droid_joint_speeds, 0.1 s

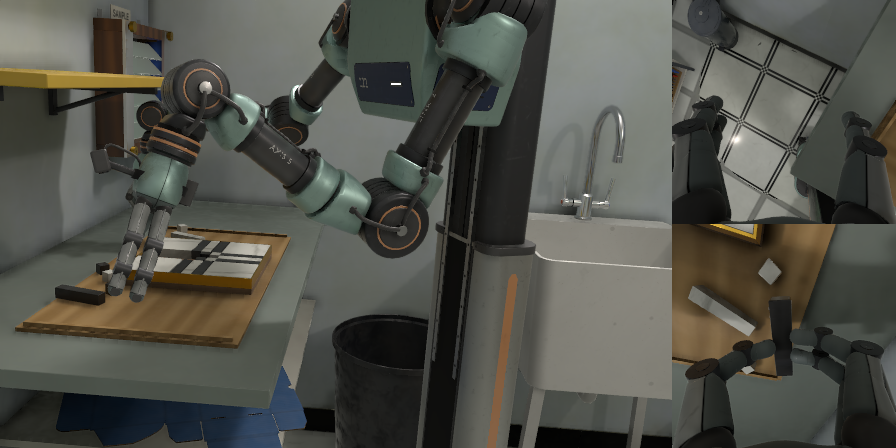R joints 13 46 76 44 -93 -5, 462 -544 77, 0 -1 -100, 100 -9 0, 14, tips 0 -17 130, 12 14 130, -12 14 131. L joints 16 -7 110 -17 -104 83, 546 243 175, 36 16 -92, 3 -99 -16, 126, tips 0 75 145, 12 -74 147, -12 -74 147. Torso joints 797. Base. Camera 562 973 410, -35 -91 -22, -94 34 6

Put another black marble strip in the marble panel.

[-0.12, -0.16, 0.38, -0.12, -0.18, -0.44, 1.00, 0.000, 0.010, -0.005, 0.000, -0.011, -0.002, 0.000, 0.000, 0.000, 0.00, 0.00, 0.00, 0.00, 0.00, 0.00, 0.00, 0.000, 0.000, 0.000, 0.000, 0.000, 0.000, 0.000, 0.000, 0.000, 0.000, 0.000, 0.000, 0.00]
